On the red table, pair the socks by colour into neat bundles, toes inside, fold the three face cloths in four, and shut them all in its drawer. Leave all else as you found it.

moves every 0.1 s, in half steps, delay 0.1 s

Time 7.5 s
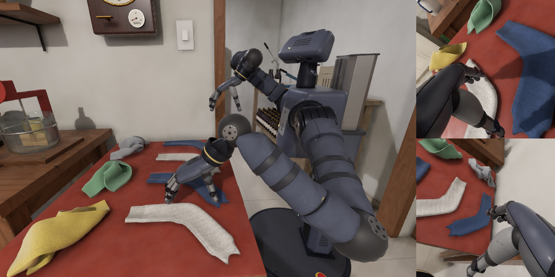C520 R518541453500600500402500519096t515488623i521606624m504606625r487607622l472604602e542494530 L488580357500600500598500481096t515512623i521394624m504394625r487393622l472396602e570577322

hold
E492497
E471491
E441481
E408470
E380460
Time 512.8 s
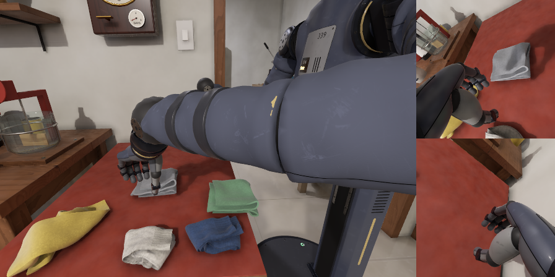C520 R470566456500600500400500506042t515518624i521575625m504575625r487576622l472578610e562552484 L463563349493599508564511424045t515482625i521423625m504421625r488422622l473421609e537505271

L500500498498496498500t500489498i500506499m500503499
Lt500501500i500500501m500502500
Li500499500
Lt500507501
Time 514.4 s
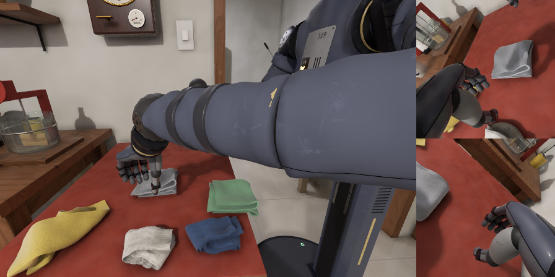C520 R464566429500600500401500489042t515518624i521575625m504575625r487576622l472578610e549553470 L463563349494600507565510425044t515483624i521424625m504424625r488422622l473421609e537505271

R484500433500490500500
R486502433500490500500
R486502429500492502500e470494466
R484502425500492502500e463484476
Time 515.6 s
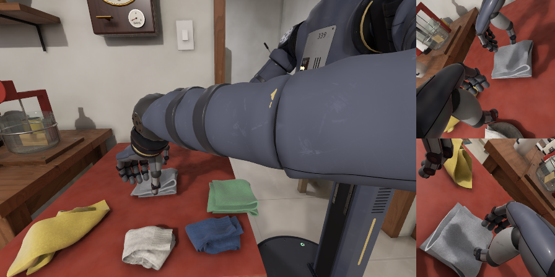C520 R454573388501600501403501474043t515518624i521575625m504576625r487576622l472578610e530545453 L463563349494600507565510425044t515483624i521424625m504424625r488422622l473421609e537505271

R499550488
R500542492
R500526496
R500512500
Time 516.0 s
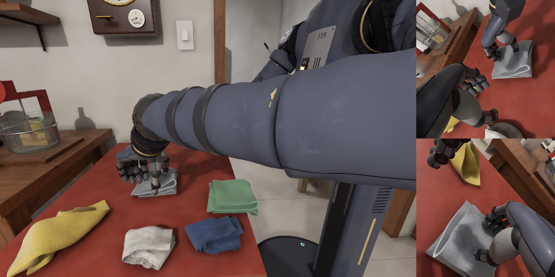C520 R454581386500600500403501474043t515518624i521576625m504576625r487577622l472579610e532546451 L463563349494600507565510425044t515483624i521424625m504424625r488422622l473421609e537505271

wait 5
R500502500
hold
Ri500500501
R500502500m501499501
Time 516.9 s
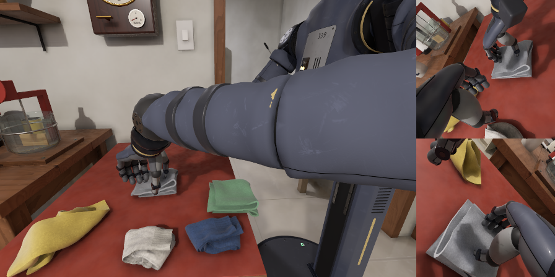C520 R454582387500600500403500474043t515518624i521576626m504576626r487577622l472579610e532547451 L463563349494600507565510425044t515483624i521424625m504424625r488422622l473421609e537505271

hold
Rt501499501
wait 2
R504502504i500500499m500500499
R508502508
R515502513m499500499
R525502523
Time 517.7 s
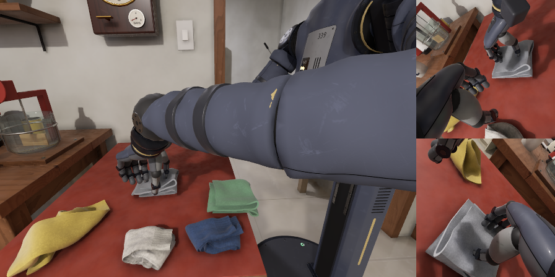C520 R455582387500600500403500474044t516517625i521576625m505576625r487577622l472579610e533547453 L463563349494600507565510425044t515483624i521424625m504424625r488422622l473421609e537505271

R534502530t500500499
R540502538
R544502540500502500500t499499499
R544502540
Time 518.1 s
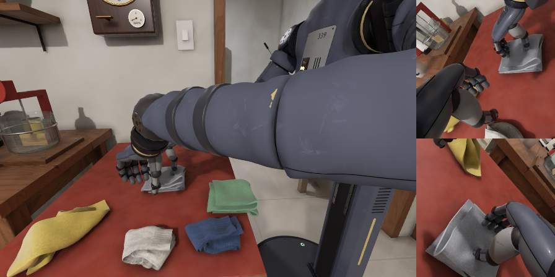C520 R463582394500600500403500474043t516518624i521576625m504576625r487577622l472579610e540551460 L463563349494600507565510425044t515483624i521424625m504424625r488422622l473421609e537505271

R544502540500502498500t499499500
R544502540
R546502540i501500501m500500501
R546502540500502500500t499499501
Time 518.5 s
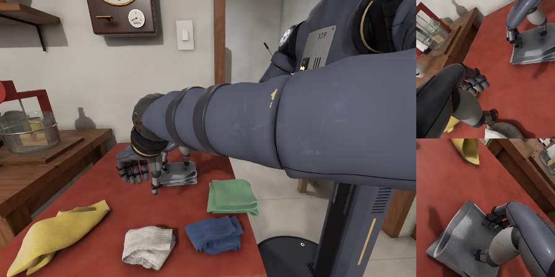C520 R472582402500600500403500476044t515518624i521576625m504576625r487577622l472579610e548553469 L463563349494600507565510425044t515483624i521424625m504424625r488422622l473421609e537505271

R544502540
R544502540
R544502542500502498500
R544502542t500499500i499500499
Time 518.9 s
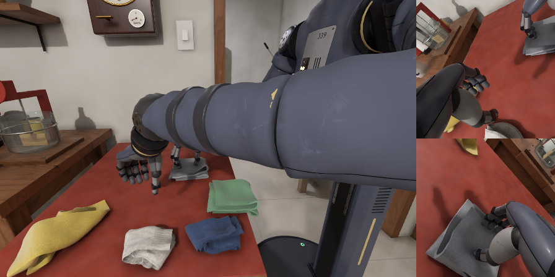C520 R481582410499600500403499477044t515517625i522576626m504576626r487577622l472579610e556553478 L463563349494600507565510425044t515483624i521424625m504424625r488422622l473421609e537505271

R546502540
R546502540m501500499
R544502540500502498500
R544502540i500499500
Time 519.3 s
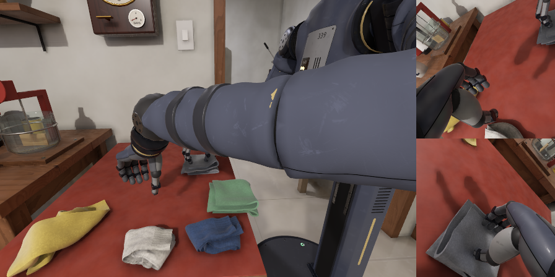C520 R491582419500600500403500477044t515517625i521577625m504576625r487577622l472579610e566551487 L463563349494600507565510425044t515483624i521424625m504424625r488422622l473421609e537505271

R544502540502502500500
R544502540
R544502540500502500500m499500500
R544502540
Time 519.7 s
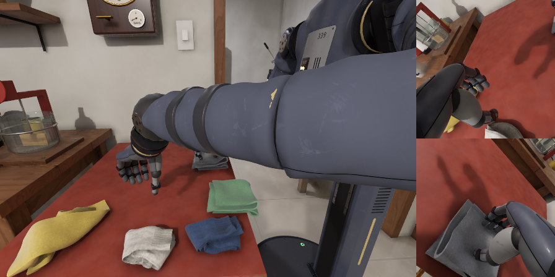C520 R500582426500600500402500479044t515517625i521576625m505576625r487577622l472579610e575547496 L463563349494600507565510425044t515483624i521424625m504424625r488422622l473421609e537505271

R542502538m499500501
R538502534
R530502528500502498500
R521502519
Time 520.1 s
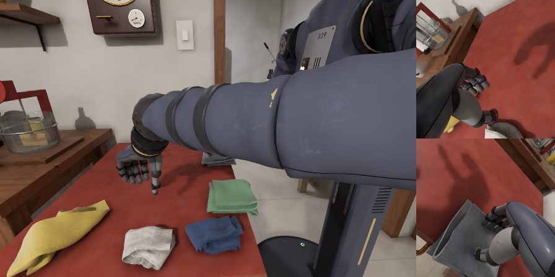C520 R509582434500600500402500479044t515517625i521576625m504576626r487577622l472579610e583541503 L463563349494600507565510425044t515483624i521424625m504424625r488422622l473421609e537505271

R511502509i500499501
R504502504
hold
Rt501500500m501499500
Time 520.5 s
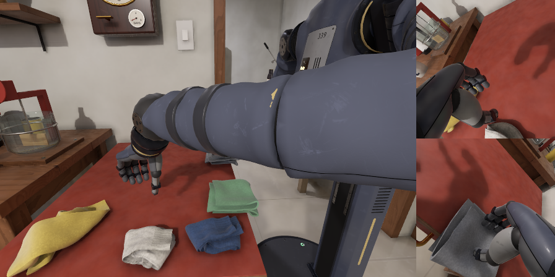C520 R511582436500600500402500480044t515517625i521576626m504576626r487577622l472579610e584540505 L463563349494600507565510425044t515483624i521424625m504424625r488422622l473421609e537505271

Rt501500499
Ri500499499 L496500502500498500500r500501500l500501500
R500500500m500500499 L490500503500496500500
R500494500i500500499 L480500503498492498500t500497500i500501500m500501500r500503500l500502500
R500488500 L468500506498486498500t500492499i500503500m500502500
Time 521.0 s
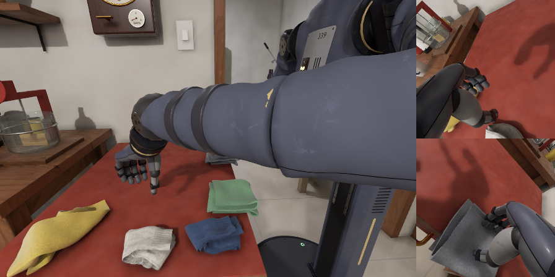C520 R511582436500600500402500480044t515517624i521576625m504576625r487577622l472579610e584540505 L461563349494600507568509427043t515482624i521424625m504424625r488424622l472422609e535505272

R498484500t500500501 L457498510500482500500t500499500i500500501m500501500r500504500l500503500
R498482500 L449498511500478500500t500493499i500504500m500502500l500503500
R498480500 L445498511498476500500t500499500i500503500m500503500r500504499
R498478500 L443498511498478498500t500497500m500501500l500503500e464500536
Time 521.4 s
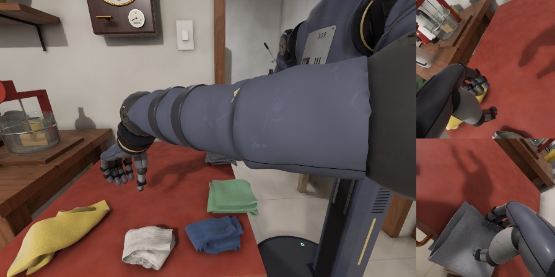C520 R511578436500600500402500480044t515517625i521576625m504576625r487577622l472579610e583539505 L451563351494600505578508438034t515476624i521428625m504427625r488428622l472425609e529507279

R496478500m500500501 L445500513498478498500t501492498i500505499m500503499r500504500l500504500e464498538
R496480500 L447500513498478500500t500501500i500501500m500502500l500504500
R496480500 L445504513498478500500t500497500i500503500m500502500r500504500l500504500
R492480500 L441510513498478498500t499502502m500502501r500503500l500503500
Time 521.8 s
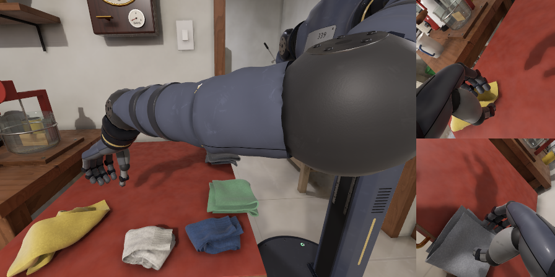C520 R510574436500600500402500480044t515517625i521576625m504576626r487577622l472579610e581539505 L439563354495600503587506451029t515474624i521430625m504429625r488432622l472430609e522507287

R488480501500498500500 L441518515498478498500t500498501i500504500m500504500r500505500l500505500
R484482501500496500500 L441524515498480498500t500497500i500504500m500505500
R482482501500496500500 L449530513500482498500t500495500i500504500m500505500r500504500l500504500
R482484501500496500500 L460532510500486498500t500495500i500504500m500505500
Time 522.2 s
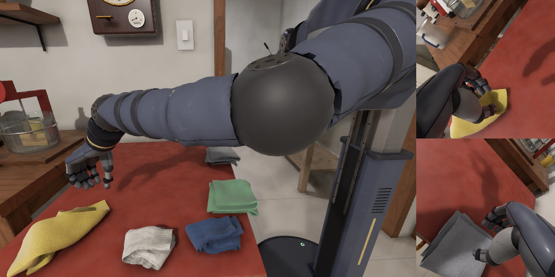C520 R507570436500600500402500478044t515517625i521576625m504576626r487577622l472579610e577539506 L427568357497600502594503465021t515471624i521435625m504434625r488437622l472435609e515509300

R480484501 L474538505498492498500i500504500m500505500r500502500l500502500
R476486503500496500500 L484544503t500496499m500502500
R474486503500496500500 L492548502498500498500t501489497i500506499m500503499
R474490505500496500500 L496548502t500497500i500501500m500501500
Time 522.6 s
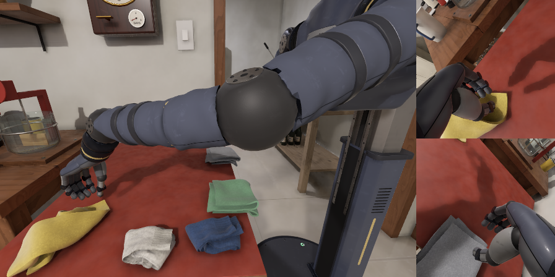C520 R502566437500600500403500475044t515517625i521576625m504576626r487577622l472579610e572538506 L423577358499600501595501468011t516465624i521440625m504438625r488439622l472436609e513513309

R480494503 L498540500498500498500t500496499i500502499m500502499l500501500
R486496503500498500500 L500530500t499505502i500498501m500501501
R492496502 L500516500500500498500
hold
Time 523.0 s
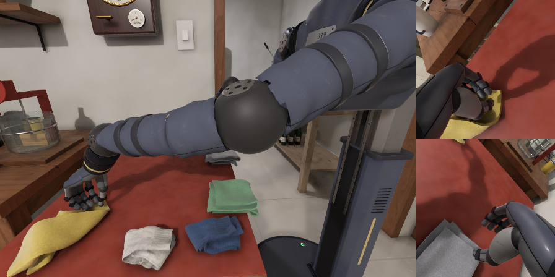C520 R499565437501600500404501474044t515517625i521576625m504576626r487577622l472579610e570537506 L422584358501600500595499468010t515465624i521440625m504440626r488439622l472437609e513515313

Lt500502500
hold
hold
Re506510492
R500500498e519532475
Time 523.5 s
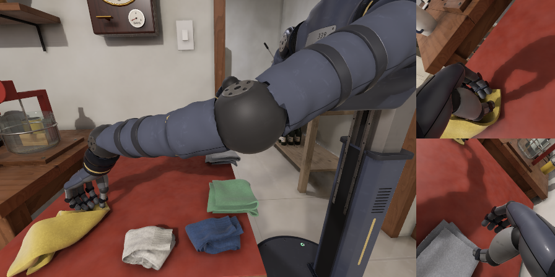C520 R498565437501600500403500474044t515517625i521576625m504576626r487577622l472579610e570538505 L422584358501600500595499468012t515466624i521439626m504440626r488439622l472437609e513515313

Re528546456
Re531552446
Re529550442
Re529548438 L500500500
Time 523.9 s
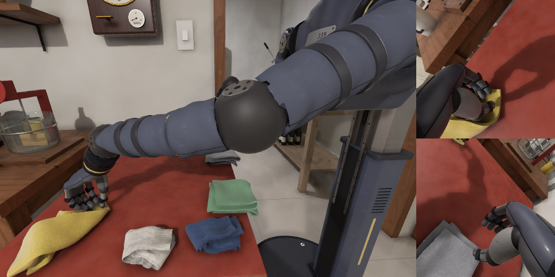C520 R498565437501600500403500474044t515517625i521576625m504576626r487577622l472579610e576548494 L422584358501600500595499468012t515466624i521439626m504440626r488439622l472437609e513515313

R500500500e521534451
Re511516475
hold
hold
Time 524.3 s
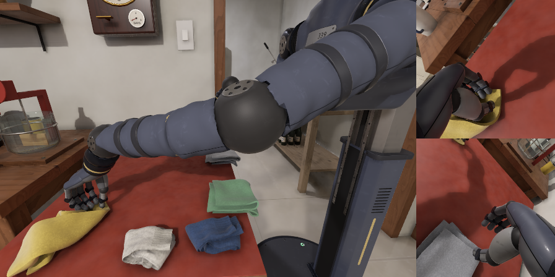C520 R498565437500600500403500474044t515517625i521576625m504576626r487577622l472579610e578552488 L422584358501600500595499468012t515466624i521439626m504440626r488439622l472437609e513515313

hold
hold
L500502500
hold
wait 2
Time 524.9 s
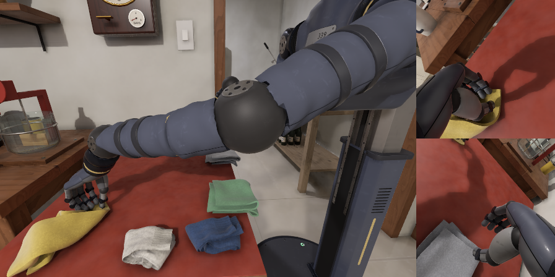C520 R498565437501600500403501474044t515517625i521576625m504576626r487577622l472579610e578552488 L422584358501600500595499468012t515466624i521439626m504440626r488439622l472437609e513515313

hold
L500502500
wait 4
L502500500
L504502504
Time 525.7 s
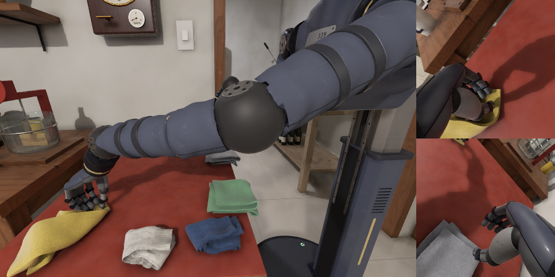C520 R498565437501600500403500474044t515517625i521576625m504576626r487577622l472579610e578552488 L422584358501600500595499468012t515466624i521439626m504440626r488439622l472437609e513515313

L511502509
L519502519
L525502527
L532502534
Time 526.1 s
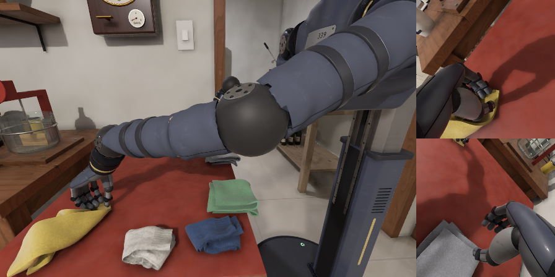C520 R498565437501600500403501474044t515517625i521576625m504576626r487577622l472579610e578552488 L426585362501600500595499468012t515466624i521439626m504440626r488439622l472437609e514516312

L534502540500502500500
L536502542m500500499
L536502540
L536504540m499499499
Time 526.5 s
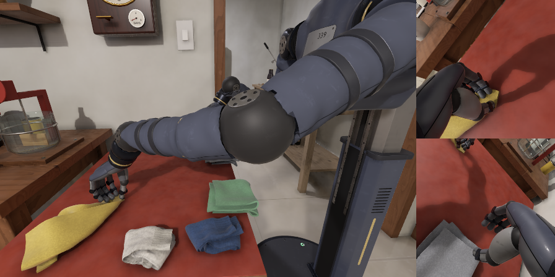C520 R498565437501600500403501474044t515517625i521576625m504576626r487577622l472579610e578552488 L433585370500600500595500467012t515466624i521440626m504440625r488439622l472437609e515518310

L536504540500502500500m500499500
L538504542
L538506540m500500501
L536504542r500501500
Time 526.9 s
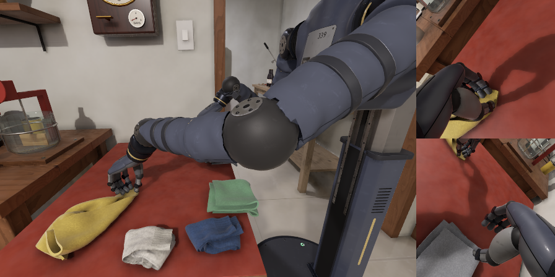C520 R498565437501600500403500474044t515517625i521576625m504576626r487577622l472579610e578552488 L441585379500600500594500467012t515466624i521440626m504440625r488439622l472437609e516521311

L536504542
L538506542500502498500i500500499
L538506542t500501500
L538504542
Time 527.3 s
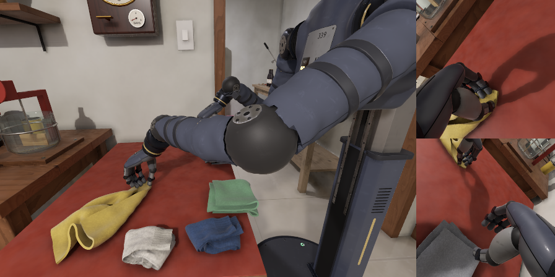C520 R498565437501600500403500474044t515517625i521576625m504576626r487577622l472579610e578552488 L449585387500600500594500466011t515466624i521440625m504440625r488440622l472437609e517523313

L538504542500502500500
L538504542m500499501
L536504540i500500501m500498501
L534506536
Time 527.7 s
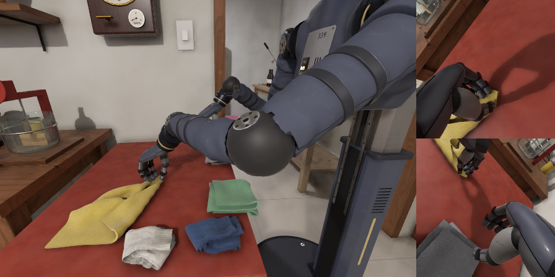C520 R498565437501600500403500474044t515517625i521576625m504576626r487577622l472579610e578552488 L457585395500600500594500465012t515467624i521440625m504440625r488440622l472437609e518526316

L530506532500502498500
L521506525i501500500r500500499
L513506513
Lr500499500
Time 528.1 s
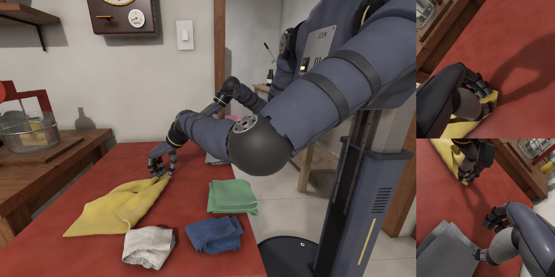C520 R499565437500600500403500474044t515517625i521576625m504576626r487577622l472579610e578552488 L461585400500600500594500465012t515467624i521440625m504440625r488440621l472437609e518528319

R500500500 Lt501500501
hold
Lm501499500
L502504502i499500500
L502496502
R498500500500498500500 L500486502t501502500i499499501m500498501l500499500
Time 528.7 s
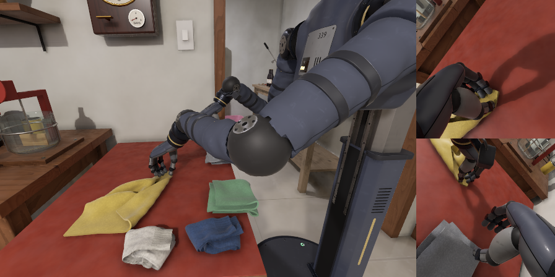C520 R499565437500600500403500474044t515517625i521576625m504576626r487577622l472579610e578552488 L461585401500600500594500465012t515466625i521440625m505439625r488439621l472437609e518528319

R496498500 L498468500
R492498498500496500500 L500452500t500502499i500498500m499499500r500498500l500498500
R488498499500494500500 L500442500
R484498497500492502500 L500444496t499503499i500497499m500498499r500497500l501497500
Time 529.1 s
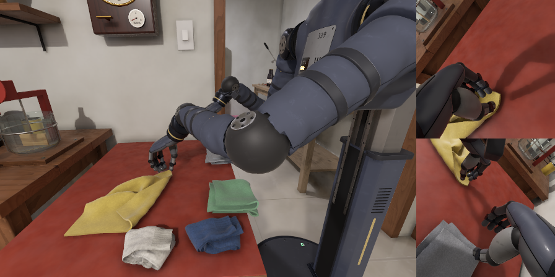C520 R497565437501600500404501472044t515517625i521576625m504576626r487577622l472579610e577552488 L462578401500600500593500464015t516468624i521439626m504438626r488438622l472436609e517525318

R478498495500490500500 L501448484500504500500t499503500
R473498491500486500500 L502452468500508500500t500505500i500495500m500495500r500496500l500495500e494472460
R469496488500482500500 L503458450500510498500e501470444
R467496486500480500500 L502464436500512498500t500505500i500495500m500495500r500495500l500495500e510472433
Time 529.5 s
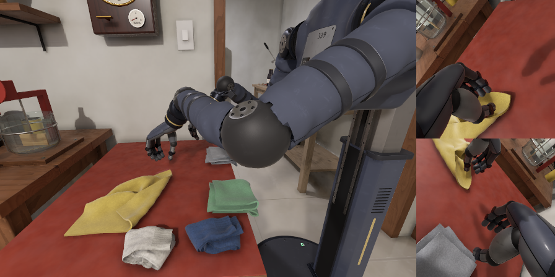C520 R492565436500600500407500463044t515517625i521576625m504576626r487577622l472579610e570551489 L462567396500600500592500461023t515472624i521434625m504434625r488434622l473432609e516519310

R467498486500480500500 L504470432500516500500t500503500m500497500e516476431
R473498487500482500500 L504476432500516500500t500504500i500496500m500497500r500496500l500496500e520478433
R477498487500484502500 L502482436500516500500i500498500m500498500e523480439
R479498489500486502500 L499486438500514500500t500503500i500497500m500497500r500497500l500497500e525482445
